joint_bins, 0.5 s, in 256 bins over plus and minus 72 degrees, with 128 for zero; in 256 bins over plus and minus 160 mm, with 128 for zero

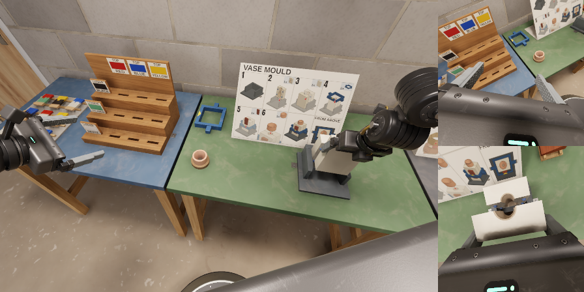R joints 123 76 -133 140 -76 -29 -4, 392 -476 170, 39 -19 -90, -44 -90 0, 100. L joints 48 60 -34 129 -56 -15 -111, 531 226 277, 60 -62 -51, -80 -48 -36, 110. Torso joints 741. Base. Camera 125 -19 651, 61 -15 -77, -24 -97 0

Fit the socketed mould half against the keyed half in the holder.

101 129 138 119 143 115 114 208 128 128 128 128 128 128 128 255 127 128 128 128
